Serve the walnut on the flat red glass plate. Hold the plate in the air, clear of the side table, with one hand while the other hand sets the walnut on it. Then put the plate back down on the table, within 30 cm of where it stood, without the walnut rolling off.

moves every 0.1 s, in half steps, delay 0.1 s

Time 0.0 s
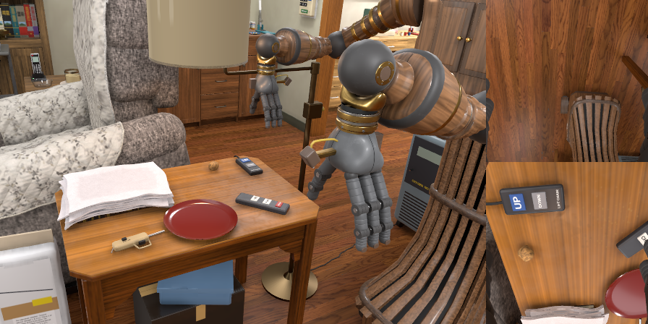C525 R521608584500600500548500412126t500425645i523574647m500574647r477574647e589554637 L547585394500600500452500588126t500576645i523426647m500426647r477426647e618554433

hold
Ri500503499r500503499
Ri500511495r500511495
Ri500517491r500517491
Ri500519489r500519489
Ri500517489r500517489
Ri500512491r500512491
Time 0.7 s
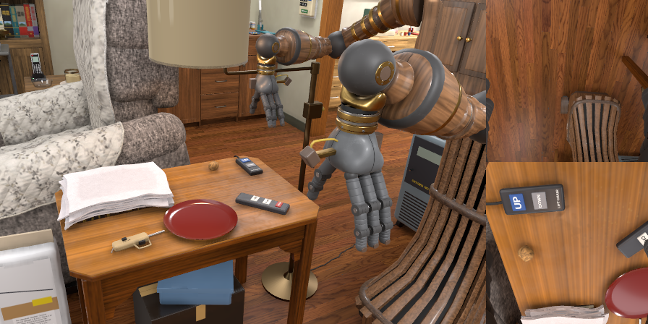C525 R521608584500600500548500412126t500425645i523594636m500574647r477594636e589554637 L546585394500600500452500588126t500576645i523426647m500426647r477426647e618554433

Ri500509493r500509493
hold
Rt500501500m500499500 Lt500499500i500501500m500501500r500501500
R506496492498502502500t500509500m500491500 L498498502500504502500t500491500i500509500m500509500r500509500
R511490481496506504500t500512500m500488500 L492494506500508504500t500488500i500512500m500512500r500512500
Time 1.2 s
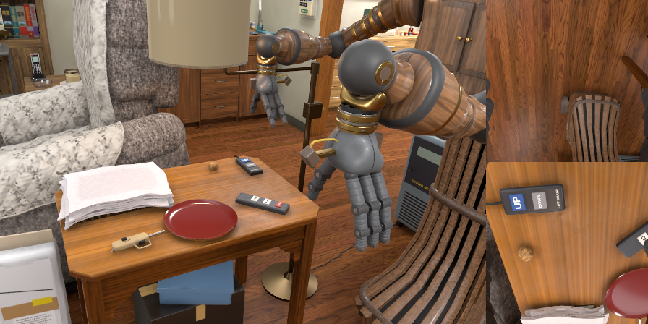C525 R521608584500600500547500412126t500425645i523603629m500573647r477603629e589554637 L546585394500600500453500588126t500575645i523427647m500427647r477427647e618554433

R524480463490514507500t500511500m500489500 L485490513498516506500t500489500i500511500m500511500r500511500
R539474440485522511500t500509499m500490499 L477486519497524510500t500491500i500511500m500511500r500511500
R552472427481526511500t500508499m500489499 L473484525497530512500t500493500i500511500m500511500r500511500
R558472423478528509500t500507500m500489500 L471482528497534514500t500494500i500511500m500511500r500511500
R554474425476528509500t500506500m500488500 L467482528497534514500t500494500i500511500m500511500r500511500
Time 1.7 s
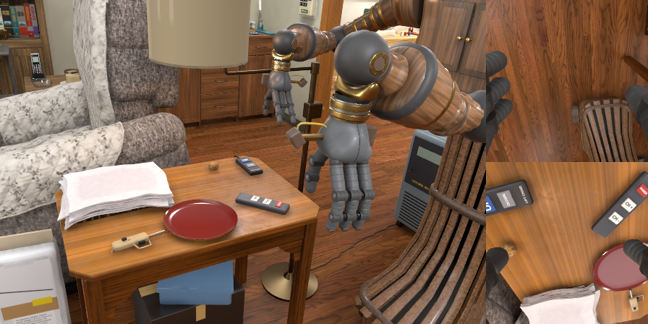C525 R532601567489599487529491405094t500441645i523603629m500553646r477603629e591549642 L540581400490599499475498597095t500560646i523447647m500447647r477447647e617554437

R548478429474528509500t500507500m500487500 L467484528497534514500t500493500i500511500m500511500r500511500
R541484438472526507500t500508500m500488500 L469482530497534514500t500492499i500511500m500511500r500511500
R535490442472526505500t500509500m500489500 L471482530495534514500t500491499i500511500m500511500r500511500
R527498449472526503500t500509500m500495500 L471482530495534514500t500490500i500505500m500505500r500505500
R520506453470524502500t500509500m500496500 L469484530497534516500t500490500i500504500m500504500r500504500
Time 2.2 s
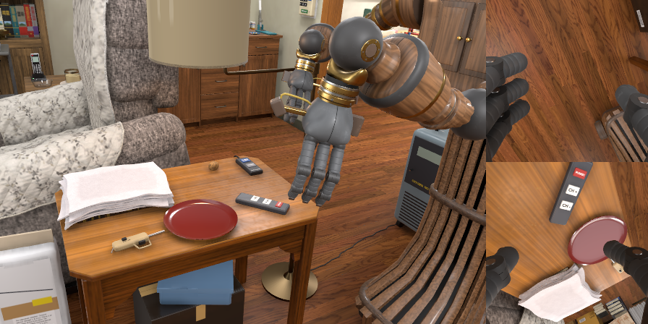C525 R542598550477592468505468405069t500451645i523603629m500537647r477603629e597552643 L531577408477597501508501600070t500550645i523462647m500462647r477462647e615555441

R510514459470524500500t500509500 L471484530497534516500t500490500i500502500m500502500r500502500
R502522466470524500500t500509500 L471484530495534514500t500501500i500501500m500501500r500501500
R494528470470524500500t500499500m500497500 L474482531495534514500t500493499i500506499m500506499r500506499
R489532475470522498500t500507499i500498502m500484497r500498502 L474482531495534516500t500496500i500501500m500501500r500501500
R485534481470522496500t500504500i500499500m500499500r500499500 L474484531495534516500
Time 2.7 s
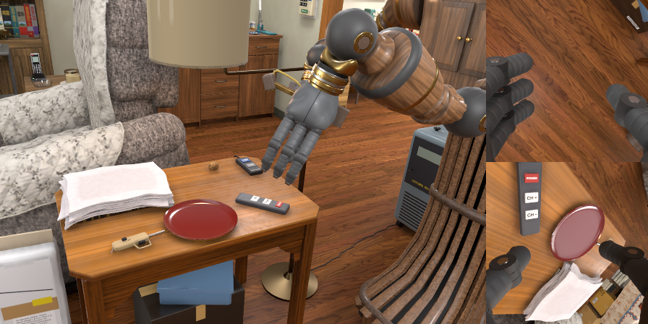C525 R542604540468580449485443419056t500458645i523603629m500532646r477603629e609562640 L523572417464593506539509592058t500541645i523465646m500465646r477465646e614555445

R479540487470522496500t500510499i500499501m500490498r500499501 L474484531495532514500t500495500i500501500m500501500r500501500
R478542491470522496500t500502500i500501499m500508501r500501499 L474482533495532514500t500498500i500499500m500499500r500499500
R478542495470522496500t500501500i500504497r500503497 L474482533495534516500
R478540497470524498500i500503498 L476482533493534516500
R478538501470524498500 L478482533493534516500
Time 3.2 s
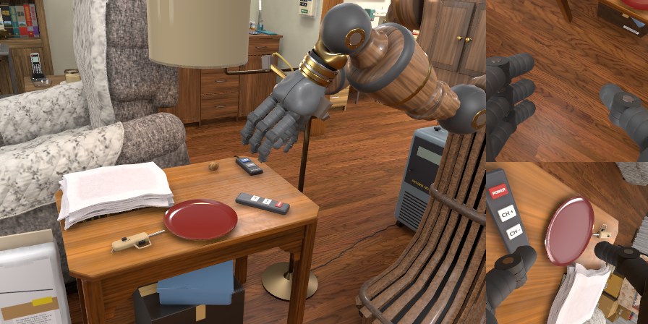C525 R536615537458565436467424444052t500464645i523602629m500533646r477600631e620570635 L516568426454588514563521574056t500538645i523464647m500464647r477464647e613555448

R478536505470524496500r500503497 L476482533495532516500
R476534509472524495500r500503498 L476484533495532516500
R475532513474526497500 L478484535493532516500
R477530515474528497500 L478484535493532516500
R477526517474528495500 L480482535493534518500
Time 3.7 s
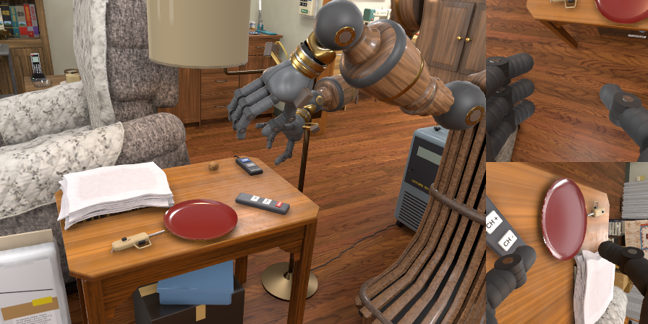C525 R529624540444549433455414476053t500464645i523602630m500535646r477602630e628575629 L509563435447581524579536550056t500538645i523464647m500464647r477464647e611553451

R477524521474526495500 L480482535493534518500
R475524525474528495500 L480482537493532518500
R475522527476530495500 L480482537493532518500
R475520527478530495500 L482484537493532516500
R475518529478530495500 L482484537493532516500
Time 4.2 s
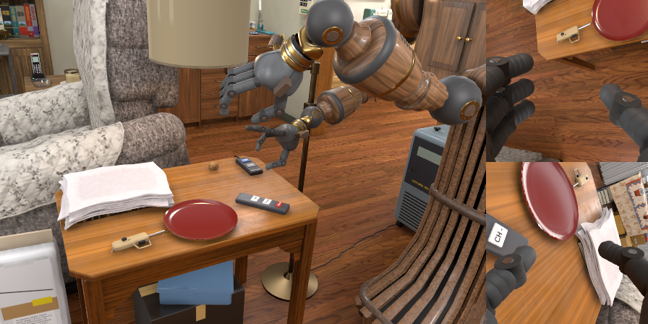C525 R522629546431537438449414506053t500464645i523602630m500535646r477603629e631578625 L504559445444575535583551524056t500538645i523464647m500464647r477464647e610552452

R475518529478530495500 L482484537493532518500
R477516529478530493500 L482482537493530520500
R477516529480530493500 L484484539493530518500
R477518529480532493500 L484484539493532518500
R475516529480532491500 L486484539493532518500
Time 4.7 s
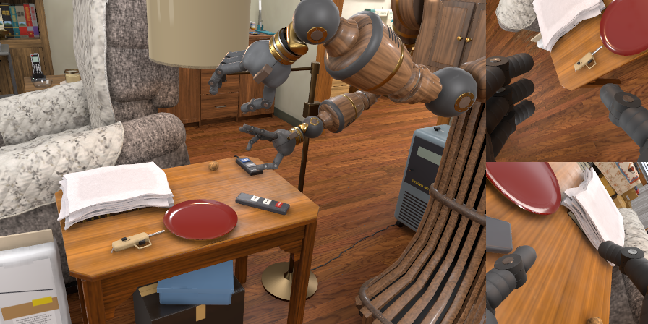C525 R516633554417530453450422538053t500464645i523602630m500535646r477603629e633581620 L499554456444568547575565496056t500538645i523464647m500464647r477464647e607548454

R475514529482532491500 L486482539493530520500
R475512529482532491500 L486482541493530520500
R475512529482532491500 L488482541493530520500
R475512527482532491500 L490484541491530520500
R477512525482532491500 L490484541491530520500
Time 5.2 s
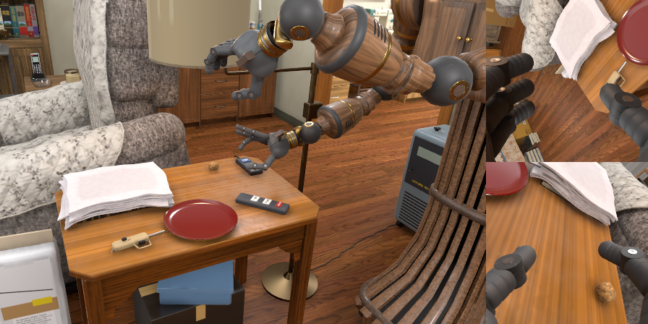C525 R508638564408531476461437568053t500464645i523602630m500535646r477603629e632585613 L495550468447560560555578469056t500538645i523464647m500464647r477464647e604542456

R475508525481532489500 L490482541493530520500
R473508527481532489500 L492484538493528518500
R473510527483532487500 L494488532495522516500
R473508525483532487500 L495492522497516510500
R473504523483532487500 L499494510498508506500
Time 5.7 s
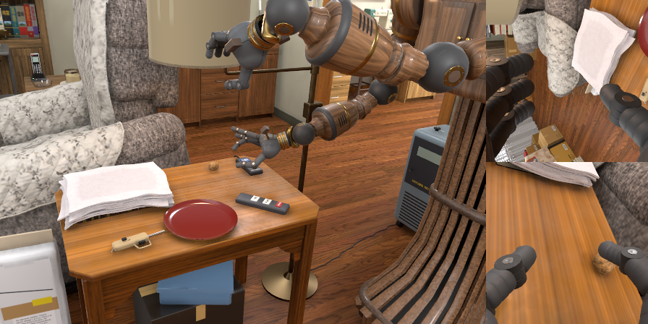C525 R501641572408539498479454586053t500464645i523602630m500535646r477603629e626588608 L493546478453556568533583454056t500538645i523464647m500464647r477464647e601536457

R473504525483530487500
R481502517487522489500
R492500508
hold
hold
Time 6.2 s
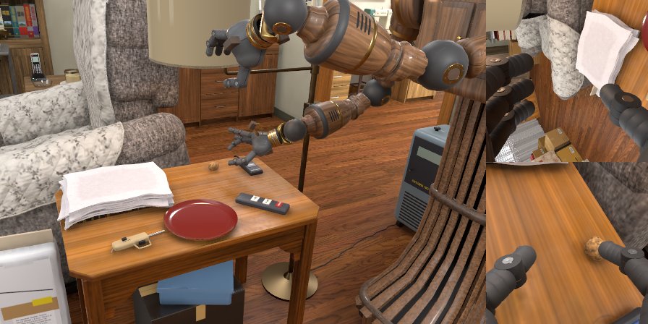C525 R497641576412546509490463593053t500464645i523602630m500535646r477603629e622588606 L493546478453556568532583454056t500538645i523464647m500464647r477464647e601536457

hold
L500500500
R498500502498504498500
R489502511492514492500
R477504519485524487500
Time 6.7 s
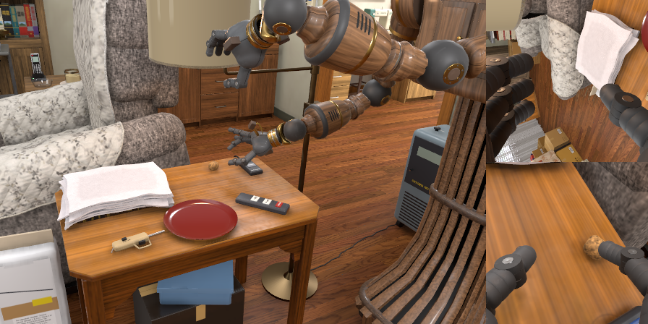C525 R496642576413547510492465593053t500464645i523602630m500535646r477603629e621588606 L493546478453556568532583454056t500538645i523464647m500464647r477464647e601536457

R473504521483528483500
R475504521483530481500
R475502523483530481500
R475500523485528481500
R477498523485528481500
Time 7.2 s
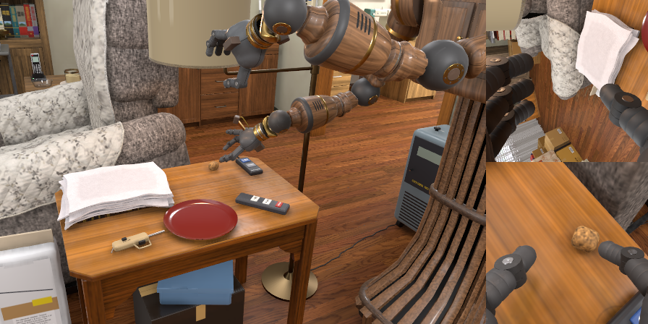C525 R490643583426563523513480597053t500464645i523602630m500535646r477603629e611588604 L493546478453556568532583454056t500538645i523464647m500464647r477464647e601536457

R479494519485526483500
R485494515489518489500
R490494509494510492500
R496496506498506496500
hold
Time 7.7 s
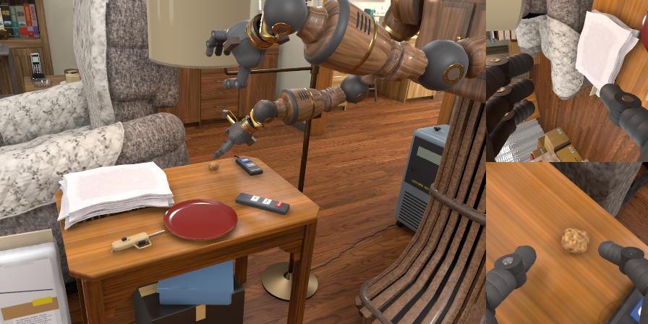C525 R486642587439574528528487595053t500464645i523602630m500535646r477603629e600585602 L493546478453556568532583454056t500538645i523464647m500464647r477464647e601536457

hold
hold
hold
hold
hold
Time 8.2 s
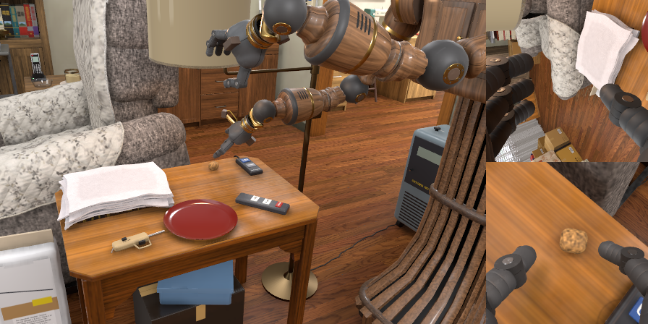C525 R486642587439574528529487595053t500464645i523602630m500535646r477603629e600585602 L493546478453556568532583454056t500538645i523464647m500464647r477464647e601536457

R498512508 L502502504
R495526516 L504504508
R487544523 L503506510
R481556523 L502504508
R483554515 L502502504
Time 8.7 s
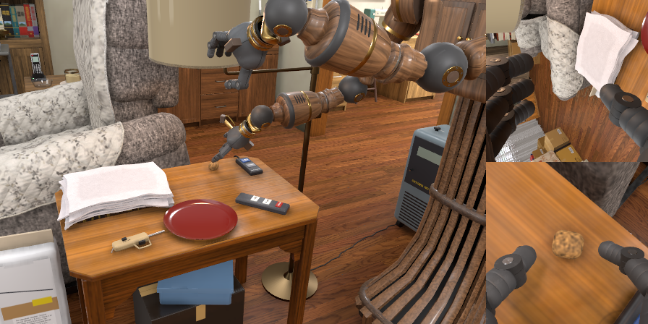C525 R483652591439574528529487595053t500464645i523602630m500535646r477603629e597585600 L494547479453556568532583454056t500538645i523464647m500464647r477464647e602537458

R486544509
R492530504
R494516502
R498506502
hold
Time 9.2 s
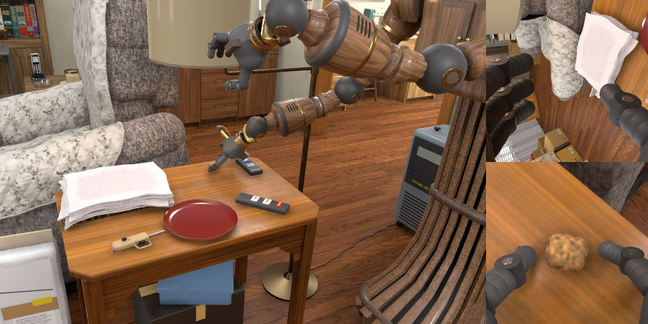C525 R481659593439574528529487595053t500464645i523602630m500535646r477603629e594585596 L494547480453556568532583454056t500538645i523464647m500464647r477464647e602538459

hold
Rt500508500m500492500
R500500500t500512500m500488500
Rt500512500m500488500
Rt500506500m500496500
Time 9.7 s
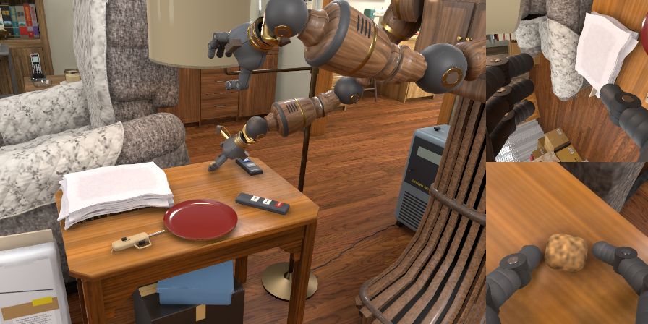C525 R481659593439574528529487595035t500472645i523602630m500525646r477603629e594585596 L494547479453556568532583454056t500538645i523464647m500464647r477464647e602538459

Rt500504499i500499500m500494499r500497502
Rt500504499i500496503m500493498r500494505
Rt500505499i500495504m500492498r500494505
Ri500497503r500494504
Rr500494505
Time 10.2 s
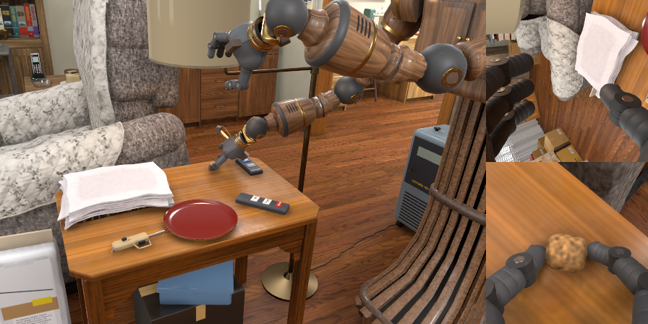C525 R481659593439574528529487595032t500474645i523594637m500524646r477596634e594585596 L494547479453556568532583454056t500538645i523464647m500464647r477464647e602538459

Ri500500499r500494504
Rr500495504
Ri500498502r500494504
Ri500494504r500495503
hold
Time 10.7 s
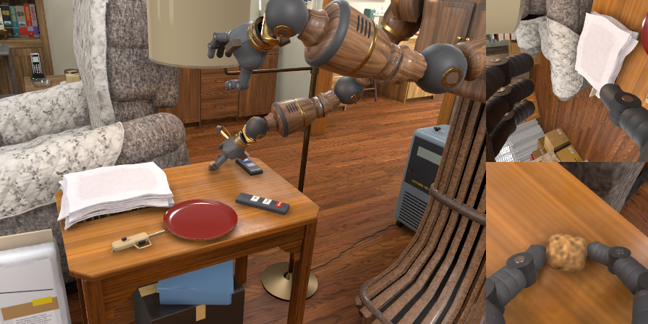C525 R481659593439574528529487595032t500474645i523592637m500524646r477588640e594585596 L494547479453556568532583454056t500538645i523464647m500464647r477464647e602538459

Ri500497502
Ri500498501
R502490502
R506478506
R508456500
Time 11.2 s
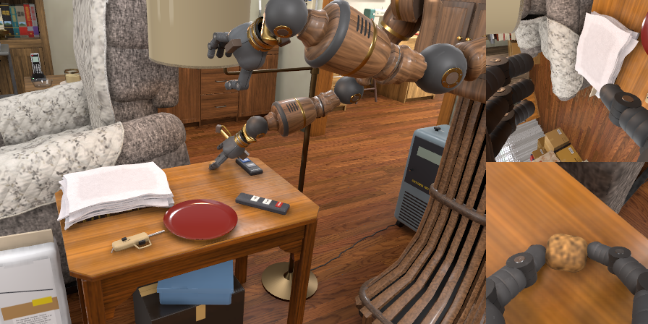C525 R481657593439574529529487595032t500474645i523587640m500524646r477586641e595585598 L494547479453556568532583454056t500538645i523464647m500464647r477464647e602538459

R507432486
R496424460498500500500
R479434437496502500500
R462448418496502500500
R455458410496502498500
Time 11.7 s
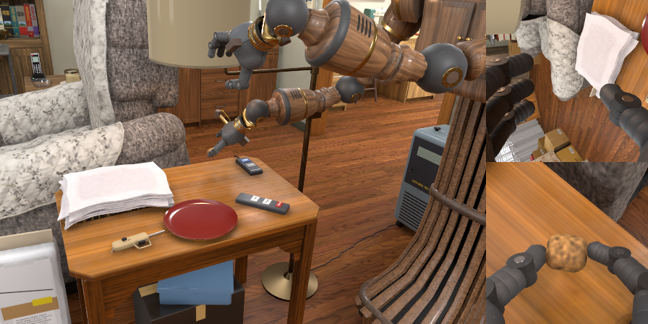C525 R479641583439574527529489595032t500474645i523587640m500524646r477586641e595584598 L494547480453556568532583454056t500538645i523464647m500464647r477464647e602538459

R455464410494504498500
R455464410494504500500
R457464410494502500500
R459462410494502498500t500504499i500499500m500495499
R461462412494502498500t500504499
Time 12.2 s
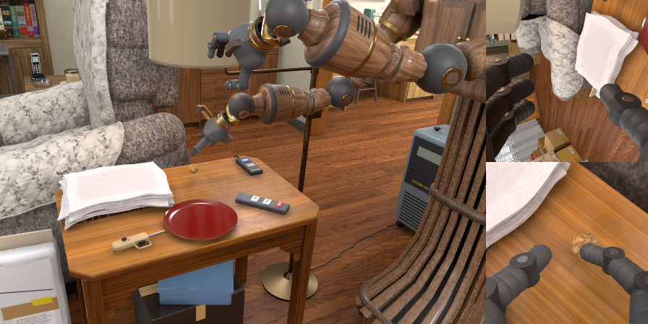C525 R465630556440576525532494595022t500478644i523587641m500518645r477586641e580581572 L494547480453556568532583454056t500538645i523464647m500464647r477464647e602538459

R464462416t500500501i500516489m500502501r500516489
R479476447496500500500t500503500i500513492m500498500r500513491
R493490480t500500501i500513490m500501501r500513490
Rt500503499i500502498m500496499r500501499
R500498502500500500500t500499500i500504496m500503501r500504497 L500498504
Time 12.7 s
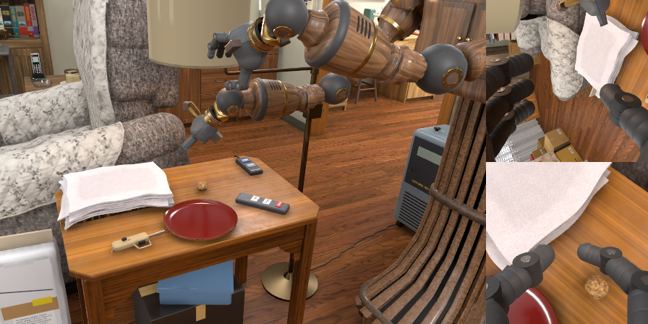C525 R460625544441577523533497595018t500480645i523598633m500516645r477600631e574576563 L494547479453556568532583454056t500538645i523464647m500464647r477464647e602538459

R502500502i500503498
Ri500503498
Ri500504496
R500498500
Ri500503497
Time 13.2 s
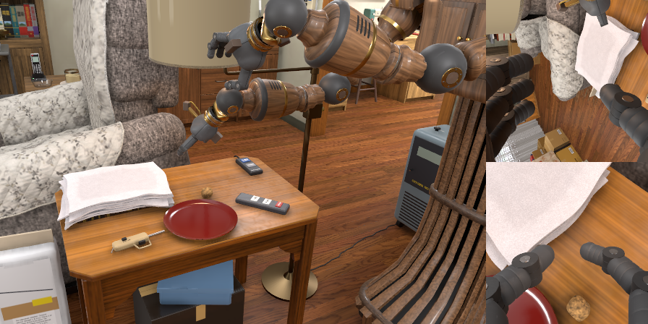C525 R460625544441577523533496594022t500480644i523599632m500519646r477603629e574576563 L494547480453556568532583454056t500538645i523464647m500464647r477464647e602538459

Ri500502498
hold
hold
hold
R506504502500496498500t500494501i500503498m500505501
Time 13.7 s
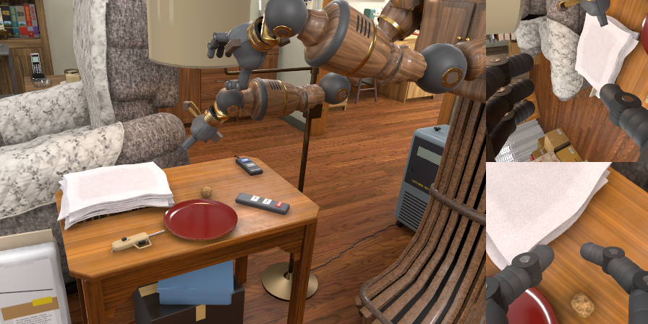C525 R460625544441577523533496594022t500480644i523598633m500519646r477603629e574576563 L494547480453556568532583454056t500538645i523464647m500464647r477464647e602538459

R510508501502490498500t500486501m500514501
R518516501502480496500t500484500i500504496m500515500
R528524503502472492500t500488500i500503497
R534528504502468492500
R534530502504466492500
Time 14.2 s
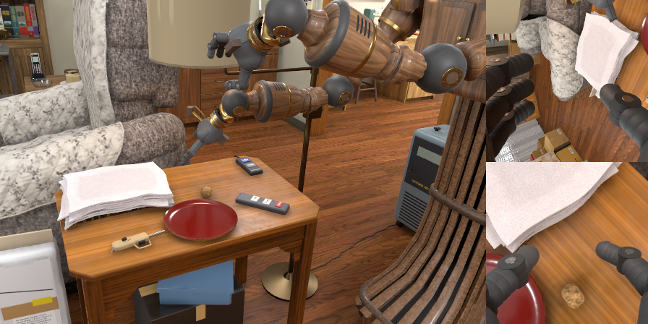C525 R466631544441580513513494599051t500465645i523602630m500534646r477603629e579580569 L494547480453556568532583454056t500538645i523464647m500464647r477464647e602538459

R536530502504464492500m500501500
R538528502502464492500
R540528504502464492500
R540528504502464492500
R538528504502466492500
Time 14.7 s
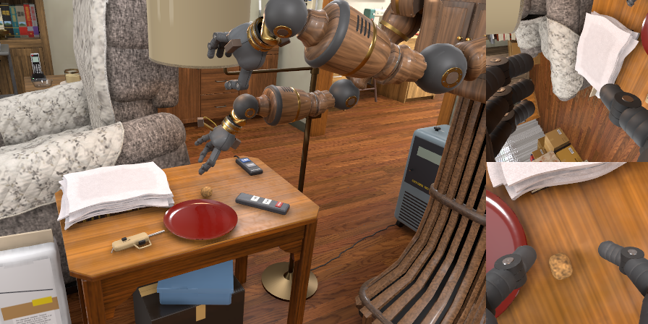C525 R475638544445584497482491598053t500464645i523602629m500535646r477603629e586584577 L494547480453556568532583454056t500538645i523464647m500464647r477464647e602538459

R536524502502470494500
R528516503502478496500
R518510503502486496500
R508506502500492498500
hold
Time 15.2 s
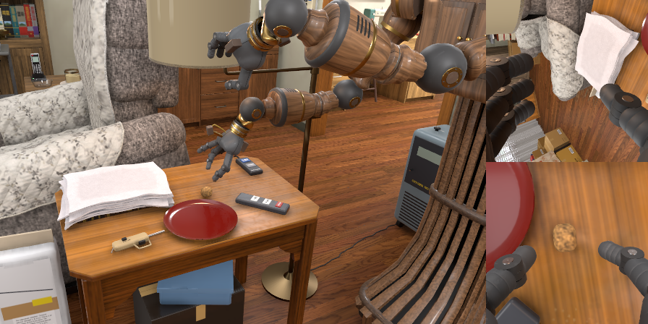C525 R483643545451586487460491591053t500464645i523602629m500535646r477603629e590586584 L494547480453556568532583454056t500538645i523464647m500464647r477464647e602538459

hold
hold
hold
R498512498 L498490500500502500500
R494528498 L496482500500504500500
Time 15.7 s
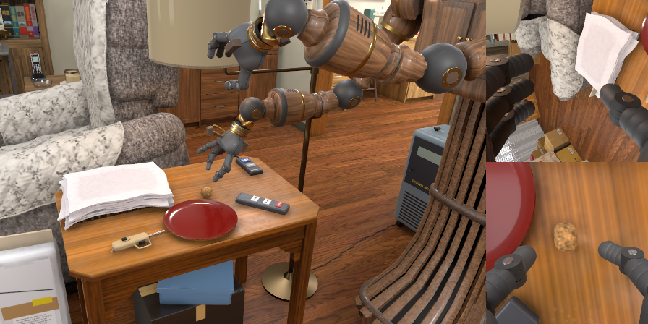C525 R482644545451586487460491591053t500464645i523602629m500535646r477603629e590586584 L494546480454556569531583454056t500538645i523464647m500464647r477464647e601537458

R488548497 L494478500500506500500
R486560495 L496482500500506500500
R486556495 L498488500
R488546499 L500496500
R492530498
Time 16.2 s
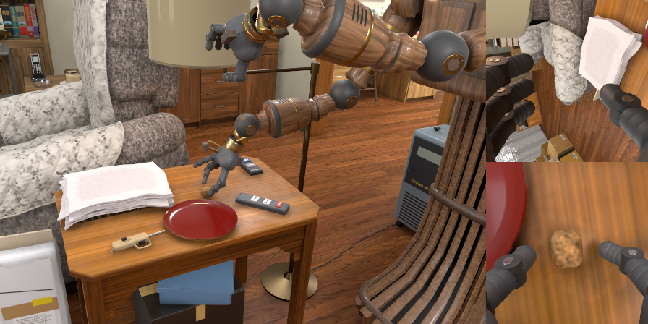C525 R479658544451586487460491591053t500464645i523602629m500535646r477603629e585584577 L493543480456556570530583453056t500538645i523464647m500464647r477464647e600531457

R496516498
R500506500
hold
Rt500499500
Rt500504500m500496500
